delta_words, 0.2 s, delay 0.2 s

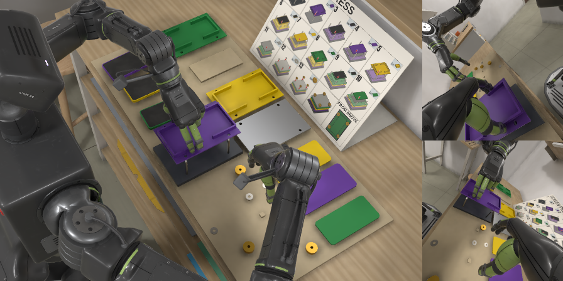R 109 1063 652, 0 100 0, -29 0 96, 82, tips 15 -1 125, 24 95 126, 6 96 125, -10 40 66, -22 39 59. L -69 1079 795, 9 99 6, -52 0 85, 79, tips 16 -1 125, 24 -95 126, 6 -95 126, -10 -43 56, -22 -42 51. Base. Camera 1191, 0 81 58, 100 0 0

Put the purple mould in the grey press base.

R right 0 open 1t500500500i500501500m500499500r500500500l500500500 L right 1 down 5 tipaway 0 close 15t501457494i499523500m500523497r500501500l501500500 B500500500
